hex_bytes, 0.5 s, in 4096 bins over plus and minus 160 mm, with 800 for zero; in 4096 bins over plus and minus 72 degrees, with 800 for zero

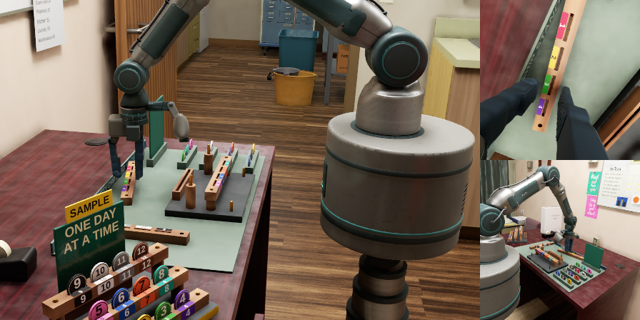R -243 564 1412, 0 100 0, 100 0 9, 34. Base. Camera 616, 1 35 94, 100 -3 0

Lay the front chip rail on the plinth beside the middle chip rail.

7EB7DA9658057F78019F4800800800
